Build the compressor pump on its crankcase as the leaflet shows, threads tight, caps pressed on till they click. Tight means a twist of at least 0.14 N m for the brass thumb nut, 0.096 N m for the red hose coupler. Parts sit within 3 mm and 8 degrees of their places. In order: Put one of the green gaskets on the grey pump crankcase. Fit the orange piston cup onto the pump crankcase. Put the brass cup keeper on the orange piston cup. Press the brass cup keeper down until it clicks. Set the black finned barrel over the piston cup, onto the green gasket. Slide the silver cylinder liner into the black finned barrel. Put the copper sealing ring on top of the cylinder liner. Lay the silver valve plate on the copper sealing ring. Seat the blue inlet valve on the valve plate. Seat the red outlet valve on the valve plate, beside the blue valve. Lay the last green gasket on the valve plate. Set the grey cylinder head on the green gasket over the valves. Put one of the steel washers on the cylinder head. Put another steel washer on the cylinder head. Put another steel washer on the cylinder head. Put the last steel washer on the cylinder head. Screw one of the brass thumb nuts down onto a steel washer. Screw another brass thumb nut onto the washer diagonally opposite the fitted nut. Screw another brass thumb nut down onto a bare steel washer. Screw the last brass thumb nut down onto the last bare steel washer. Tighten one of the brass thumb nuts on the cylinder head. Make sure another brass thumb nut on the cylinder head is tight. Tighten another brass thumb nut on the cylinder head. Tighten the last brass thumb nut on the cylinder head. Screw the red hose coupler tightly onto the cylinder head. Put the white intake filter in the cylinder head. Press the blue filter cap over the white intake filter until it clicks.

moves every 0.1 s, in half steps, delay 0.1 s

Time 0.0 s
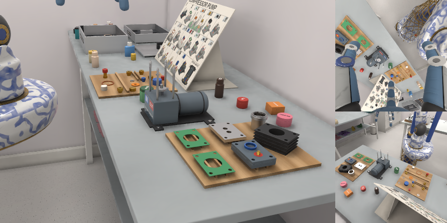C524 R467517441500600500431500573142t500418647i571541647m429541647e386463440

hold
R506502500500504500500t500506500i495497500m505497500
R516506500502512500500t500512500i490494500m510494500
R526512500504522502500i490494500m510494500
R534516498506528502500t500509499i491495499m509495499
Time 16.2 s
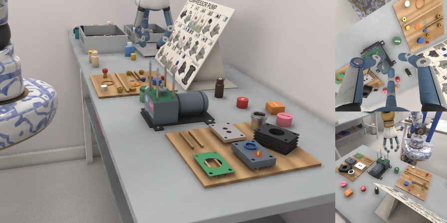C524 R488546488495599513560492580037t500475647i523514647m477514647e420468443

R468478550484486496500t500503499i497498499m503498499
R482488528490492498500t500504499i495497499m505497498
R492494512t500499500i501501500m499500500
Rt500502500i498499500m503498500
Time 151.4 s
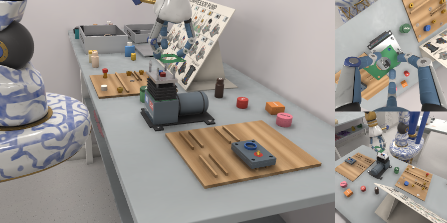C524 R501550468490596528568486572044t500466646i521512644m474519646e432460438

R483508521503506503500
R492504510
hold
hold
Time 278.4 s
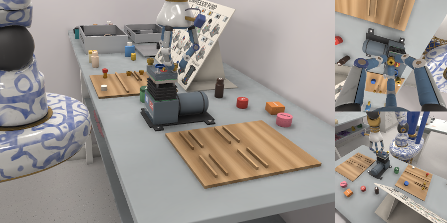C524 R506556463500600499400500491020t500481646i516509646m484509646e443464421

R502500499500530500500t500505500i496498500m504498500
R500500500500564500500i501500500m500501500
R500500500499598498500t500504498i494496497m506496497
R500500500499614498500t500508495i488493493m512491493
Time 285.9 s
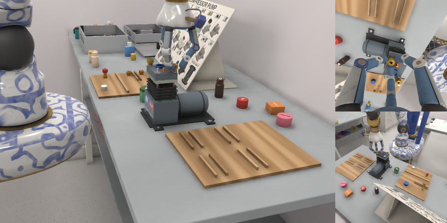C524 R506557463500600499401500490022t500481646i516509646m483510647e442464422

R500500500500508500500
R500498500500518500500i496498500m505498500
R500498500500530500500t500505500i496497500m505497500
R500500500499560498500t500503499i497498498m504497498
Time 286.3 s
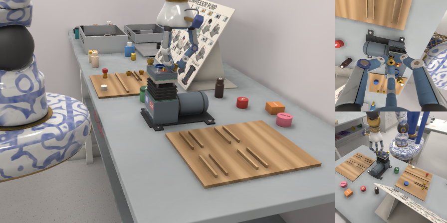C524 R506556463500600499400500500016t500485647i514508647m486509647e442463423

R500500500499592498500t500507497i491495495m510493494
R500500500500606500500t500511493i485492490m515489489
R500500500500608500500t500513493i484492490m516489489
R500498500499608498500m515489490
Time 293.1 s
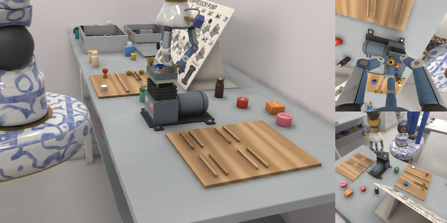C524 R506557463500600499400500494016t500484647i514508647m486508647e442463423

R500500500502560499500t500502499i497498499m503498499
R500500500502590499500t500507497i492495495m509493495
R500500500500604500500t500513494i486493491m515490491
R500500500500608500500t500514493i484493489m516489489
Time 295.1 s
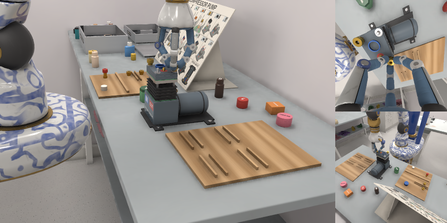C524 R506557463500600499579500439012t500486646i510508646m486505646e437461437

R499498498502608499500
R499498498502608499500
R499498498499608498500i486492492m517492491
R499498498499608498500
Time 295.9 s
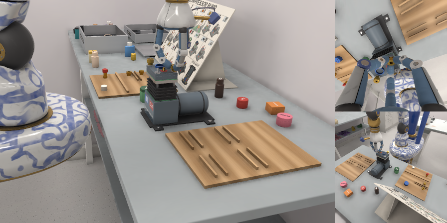C524 R506557463500600499438499422012t500486646i511507646m487506646e436461438

R500498500500502500500
hold
hold
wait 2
R500496500i486491491m518493490
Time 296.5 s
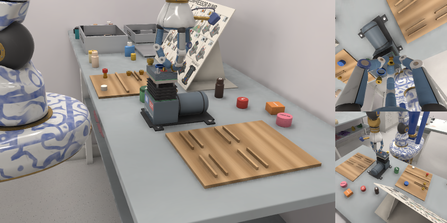C524 R506557463500600499435499424012t500486646i511507646m487506646e437461438

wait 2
R500496500500494500500t500509496i489493494m514494493
R500496500500488500500t500503499i496498498m505498498
R500498500500484500500t500499500i500501500m499500500
R498498501500474500500t500499500i501501500m499501500
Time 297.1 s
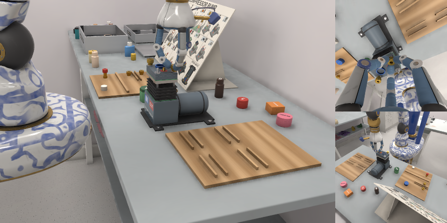C524 R506557463499600499438499421013t500486646i512507647m487506647e437461438

R498498501500440500500t500498499i501501499m499501499
R500498500500408500500t500498499i502500499m498501499
R500500500498396501500t500497500i502500499
R500500500498394501500t500498500m498501500
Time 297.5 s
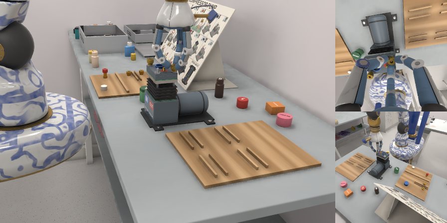C524 R506557463500600499478499402017t500484646i514510646m485507646e436461438

R500500500500392500500i502501500m499501500
R499500498501392502500t500499500m500501500
R500500500499392503500t500499501
R502500499500392500500e504502489
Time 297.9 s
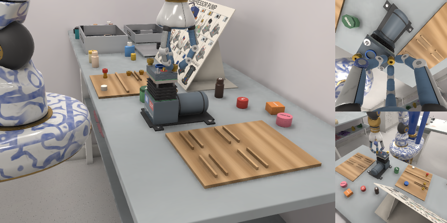C524 R506557463500600499557499418021t500482646i516510646m483508646e436461437

R500500500500392500500m500501500
R499498498498392501500
R500498500499392503500
R500500500501394502500
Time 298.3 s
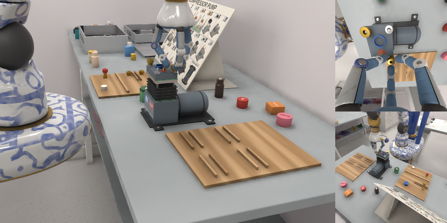C524 R506557463500600499599500487022t500481647i516510646m484509646e437461436

R500500500500394500500
R500500500498392501500
R500500500499392503500e508502488
R500500500499392503500
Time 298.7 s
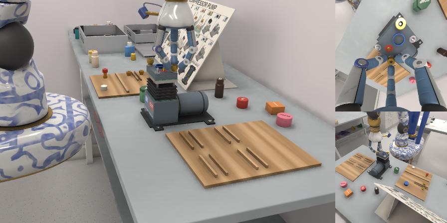C524 R506557463500600499577501564022t500481647i516510646m484509646e437461435

R500500500500392500500
R498500501500392500500
R500500500498394501500
R502500499498394501500e508504483
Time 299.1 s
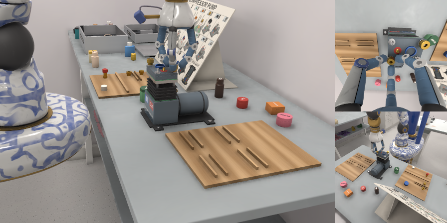C524 R506557463500600499505501600022t500481647i516510646m484510646e438461432

R500500500501392502500
R499500498501392502500
R500500500500392500500
R500500500498392501500
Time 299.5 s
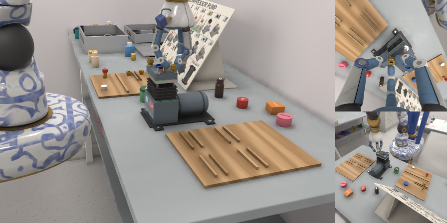C524 R506557463500600499430500571022t500481647i516510646m484510646e440462429

R500500500498394501500
R500500500500400500500e512506473
R500500500501438502500
R499498498500480500500
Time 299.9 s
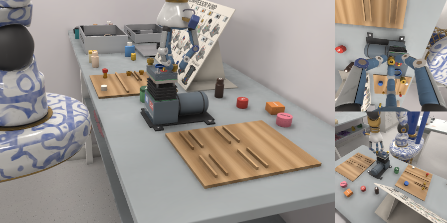C524 R506557463500600499400500498022t500481647i516510646m484510646e442463424

hold
hold
hold
hold
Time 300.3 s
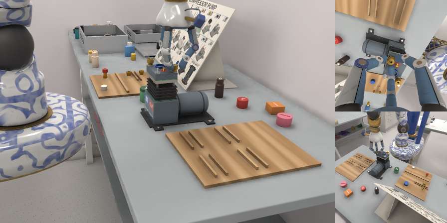C524 R506557463500600499401500489022t500481647i516510646m484510646e442463424

R501502502
hold
hold
hold
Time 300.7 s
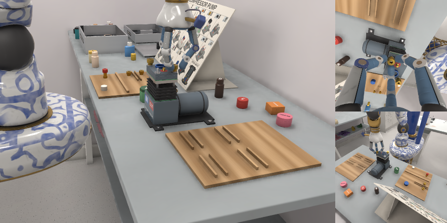C524 R506557463500600499401500490022t500481647i516510646m484510646e442463423

R500500500500504500500t500503500i499499501m502499501
R499500498500508500500t500506500i497498501m504498501
R499500498500516500500i497497500m504498500
R500498500500530500500t500506500i495497500m505497500
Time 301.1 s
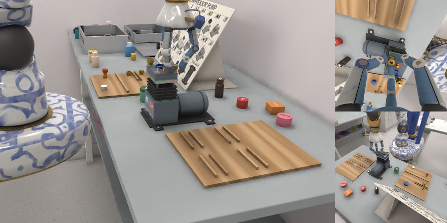C524 R506557463500600499400500493019t500483647i516510647m485509647e442463424

R500498500500564500500t500500499i495497499m502499499
R500500500502596499500t500503499i499499499
R498500501502610499500t500509495i491495494m509494494
R499500503500612500500t500516492i483492489m517489489
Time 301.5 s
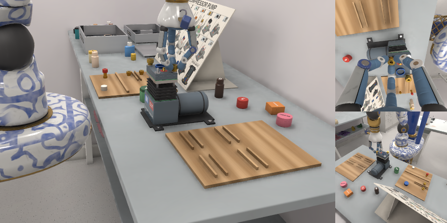C524 R506557463500600499408500539015t500485647i514507647m487508647e440462427

R502500504500612500500t500519490i478490486m522486486
R502498504499614498500m520487486
R502498504499614498500i478492487m519486487
R503498501502612499500i477493487
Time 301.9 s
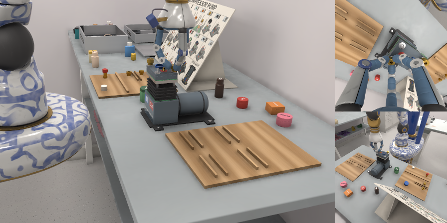C524 R506557463500600499460501592011t500487646i513504646m489508646e439461431

R503498501502612499500
R503498501499614498500
R504498500499614498500
R504498500501612497500i477494487m518485486
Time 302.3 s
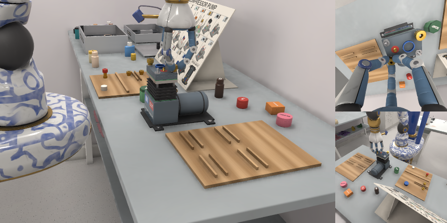C524 R506557463499600499554501584011t500487647i513504646m489508646e438461434

R504498498501612497500
R504498498501614497500
R503498497502614499500
R503498497502612499500
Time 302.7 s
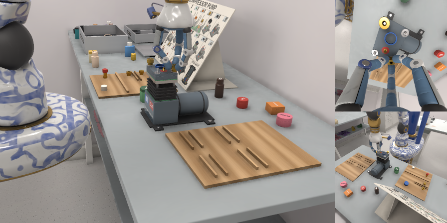C524 R506557463500600499599500513011t500487647i513505646m489507646e437461436

R501498497499612498500i477495487m518485487
R500496496499614498500
R500498496501614497500e497500497
R498498496501614497500
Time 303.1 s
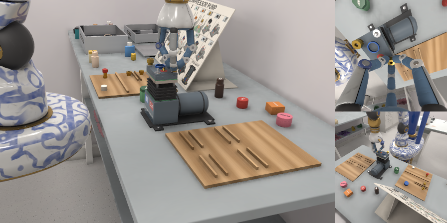C524 R506557463500600499574500433011t500487647i513505646m489507646e437461437

R498496496500614500500
R498498496500608500500
R497498497500588500500i476496487m518484486
R497496497500566500500
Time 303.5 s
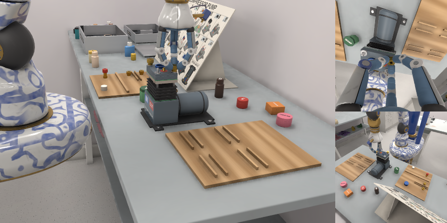C524 R506557463500600499498499400011t500487647i513505646m489508646e437461437

R497498497500556500500
R497498497499554498500
R497498499499552498500m517482486
R497498499500548500500
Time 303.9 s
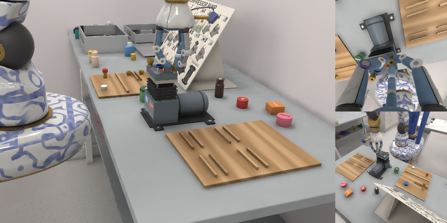C524 R506557463500600500453500412011t500487647i513505646m490509646e436460438

R499498498500530500500t501518490m514481487
R499498498498512501500t501518490i479490487
hold
R500500500500500500500
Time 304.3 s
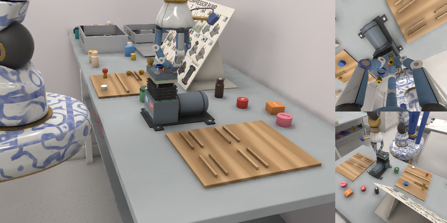C524 R506557463500600499434500425011t500486647i510509646m491508646e436460438

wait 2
Rt501519490i480489487m513481488
hold
Rt501516491i483490489m512483489
Rt500507497i492496496m505493496
Rt500499500i500501500m500501500
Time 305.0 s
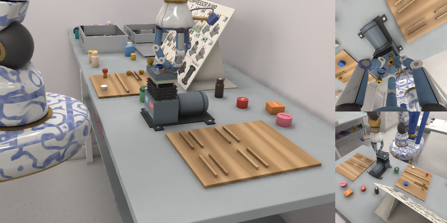C524 R506557463500600499434499425011t500486647i511509646m490508646e436460438

Rt500499500i501501500m499501500
Rt500498500i501501500m498500500
Rt500498500i501501500m498500500
Rt500495500i503502500m496501500
Rt500495499i506502500m493502500
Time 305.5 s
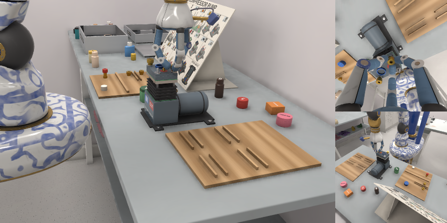C524 R506557463500600499434499425016t500483647i513510646m489510646e436460438

Ri505501500m494501500
hold
hold
Ri501499500
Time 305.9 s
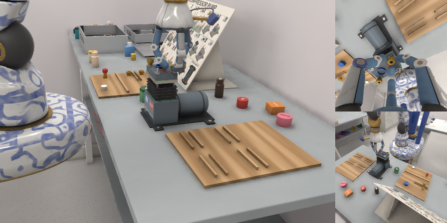C524 R506557463500600499434499425027t500478646i518511646m482511646e436460438

R500498500
R498480501
R497462503500498500500
R490464522500470500500
R480478544500432500500
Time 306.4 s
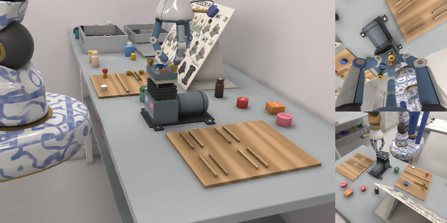C524 R505552464500600499437499423027t500478646i519510646m482511646e434460438

R474490558500410500500
R471498566499402503500
R472502568499400503500
R472504568501400502500
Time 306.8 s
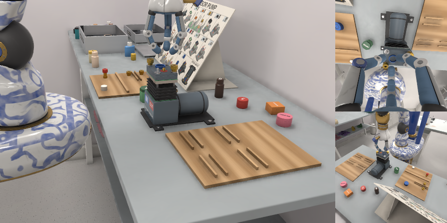C524 R499550477500600499501499400027t500478646i519510646m482511646e432460440

R471506566500400500500
R472510568500398500500
R470516569501398502500
R470522569501400502500
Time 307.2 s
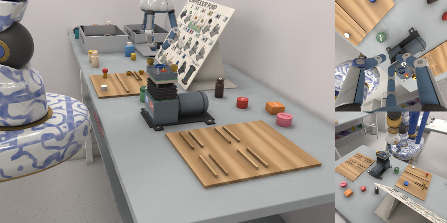C524 R493552492501600499571499430027t500478646i519510646m482511646e434460443

R470524569501400502500e535510510
R470528569501398502500e543514511
R472530568500398500500e544518515
R470530569500400500500
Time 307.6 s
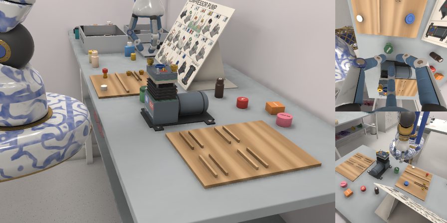C524 R486558507500600499600500501027t500478646i519510646m482511646e441463446

R470532569501400502500
R472532568501400502500
R471532566502400499500
R469530567502400499500
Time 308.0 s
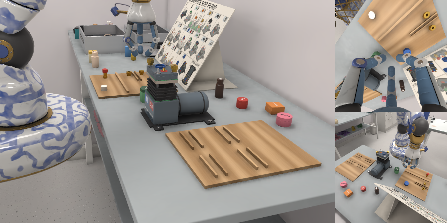C524 R479565522500600499571501571027t500478646i519510646m482511646e453468452

R470530569501398502500e555544539
R472530568501398502500e552550542
R472532568502400499500e543550546
R469532567502400499500e537552551
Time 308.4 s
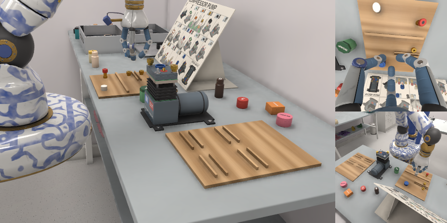C524 R472572538500600499500501600027t500478646i519510646m482511646e464478461

R470530564500404500500e530554552
R475526560500412500500
R479520547502430499500
R484516532502450499500
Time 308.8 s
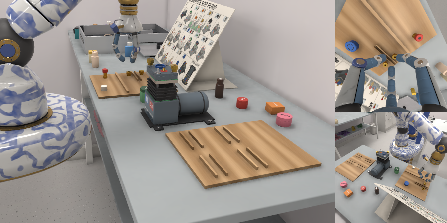C524 R466579551500600499435500576027t500478646i519510646m482511646e471490473

R492508517502472499500
R497502508502490499500
hold
hold
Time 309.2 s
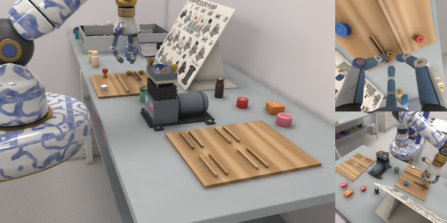C524 R464580555500600500422500563027t500478646i519510646m482511646e471494477

R501514497
R498528496
R499536498
R500538500
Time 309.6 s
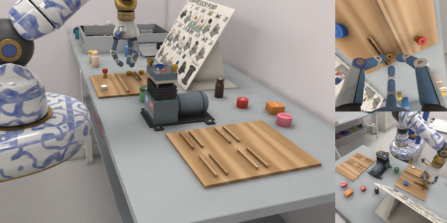C524 R464584555500600500422500563027t500478646i519510646m482511646e472495477

R500534500
R500528500
R499516498
hold
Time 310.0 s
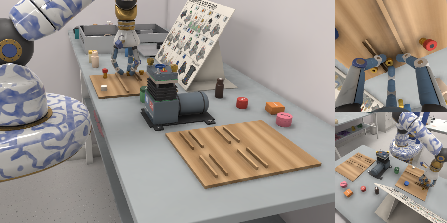C524 R464592555500600500422500563027t500478646i519510646m482511646e473498479

hold
hold
Rt500504500i496498500m503497500
hold
Rt500504500i496498500
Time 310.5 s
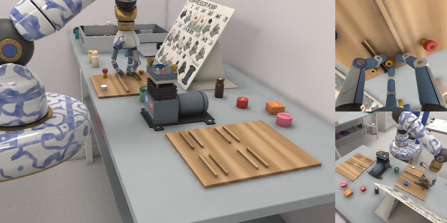C524 R464592554500600500422500563024t500480646i517510647m483510646e473498479

Rt500504500i496498500m504498500
Rt500502500i496498500m501499500
Rt500499500i496498500m499500500
Ri496498500m499500500
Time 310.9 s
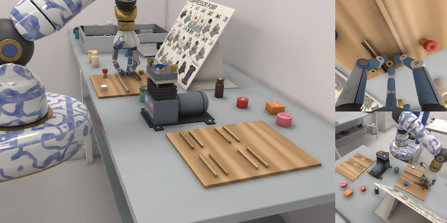C524 R464592554500600500422500563017t500483647i513507647m485509647e473498479

Ri496497500
Ri496497500
Ri495497500
Ri495498500
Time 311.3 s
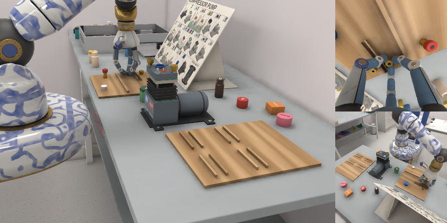C524 R464592555500600500422500563016t500481647i509505647m484509647e473498479

Rt500501499i498499499m502499499
Rt500505498i495498496m506496497
Ri495497496m507496497
Rt500505498m507496497
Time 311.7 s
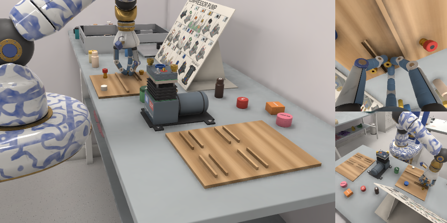C524 R464592555500600500422500563011t500483646i505503646m485509646e473498479

Rt500505498i495497497m507496497
Rt500506497i493497496m508495496
Rt500507497m508494496
hold
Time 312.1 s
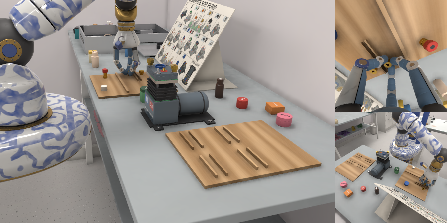C524 R464592555500600500422500563009t500484646i505502645m487509646e473498479

R500486500i493496495
R500464500m509493495e500492491
R504446485500498500500t500507497
R513438457500494500500
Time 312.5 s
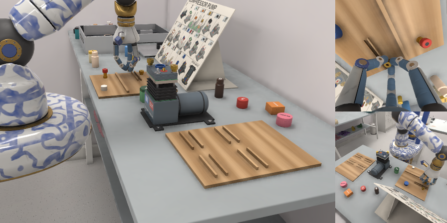C524 R464586554500600500422500563009t500484645i504502644m487508646e473497478

R520438432498488501500t500508496i492496495m510493494
R525446416498486501500t500509496i491496495m511492493
R530454407498486501500
R530456403498484501500e496462405
